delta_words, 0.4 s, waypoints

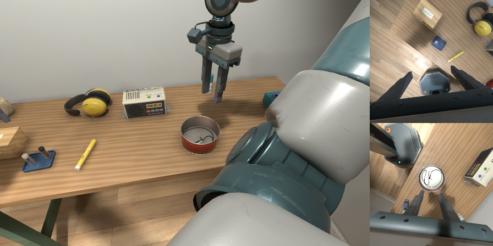R 84 343 478, 0 100 0, -54 0 84, 50. L -441 277 244, 0 100 0, 56 0 83, 128. Camera 537, 0 70 71, 100 0 0

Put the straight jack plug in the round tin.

done
